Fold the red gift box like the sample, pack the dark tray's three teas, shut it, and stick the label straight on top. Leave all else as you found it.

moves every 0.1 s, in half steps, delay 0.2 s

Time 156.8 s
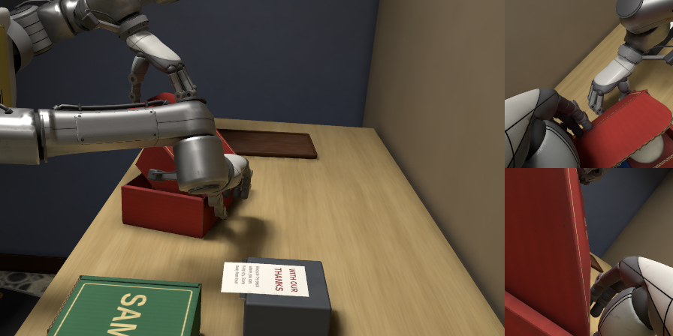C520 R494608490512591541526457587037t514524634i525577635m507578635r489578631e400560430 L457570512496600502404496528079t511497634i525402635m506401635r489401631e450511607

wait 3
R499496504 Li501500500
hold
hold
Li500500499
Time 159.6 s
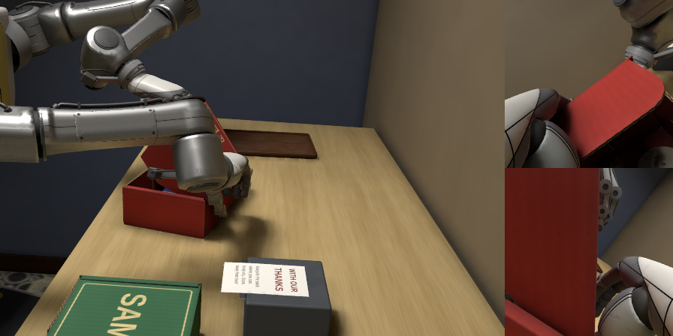C520 R494608491513591541527457587037t514524634i524577635m507578635r489578631e400560431 L467585509527596493408528526096t510501633i525388633m506388634r488390629e454524602

L501554504512500540500i499527503m500527501r500519503
Ri502502501 L499558506512498540500t501493501i499530503m500530501r500521503
R500500500 L497562505512498540500i499533503m500533501r501524503
R501496494 L494566507514498541500t501494501i499535502m500535500r501526502
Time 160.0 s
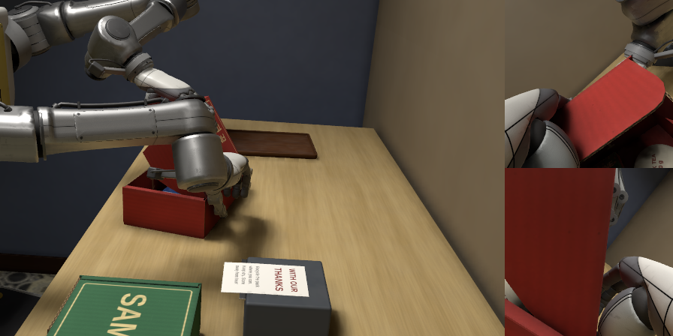C520 R494608491513591541527458587037t514524634i524577635m507578635r489578631e401560431 L468584508520598494406521527095t511498634i525387633m506387633r488389629e454522604

R504488483i502501500 L492568508514500543500i499538502m500538500r501528502
R510470453500496500500 L492566508514498543500i499538501m500538499r501529502
R509454426i500499499 L487568509513498545500i499540500m500539498r501530501
R492446411e488470482 L483568510515500545500t502490501i499543500m500540498r501533501
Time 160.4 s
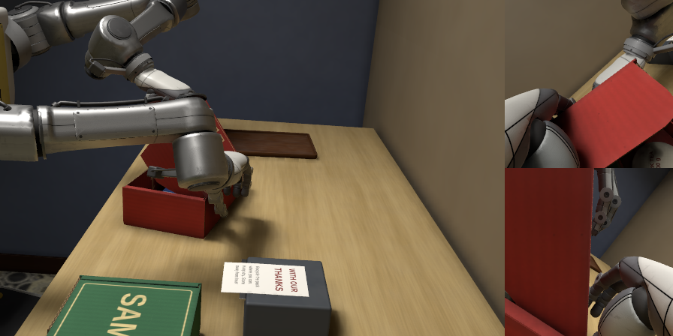C520 R494606488512591541526458587038t514524634i526579636m507578635r489578631e401560431 L468584508518598494405519527094t510500634i525390633m506389634r488392629e454522604

R503512513i499499500 L502502499500500500500t502488501r500535501
Lt502486501i498547500m499544498
Ri499500500 Lr500533499
Lt501491501i499521497r500517498
